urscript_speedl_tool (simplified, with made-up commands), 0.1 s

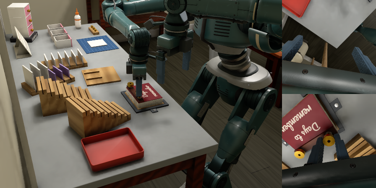R -7 592 1036, 0 100 0, 4 0 -100, 25. L 98 424 851, 0 100 -1, 67 1 74, 110. Base. Camera 1464, 0 51 86, 100 0 0

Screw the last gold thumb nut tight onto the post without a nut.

right: speedl(in_tool([0.002, -0.006, 0.021, 0.00, 0.00, 0.00]), a=5)
right: rq_move(223)
left: speedl(in_tool([0.000, 0.000, 0.000, 0.00, 0.00, 0.00]), a=5)
left: rq_move(0)
set_base([0.000, 0.000, 0.00])
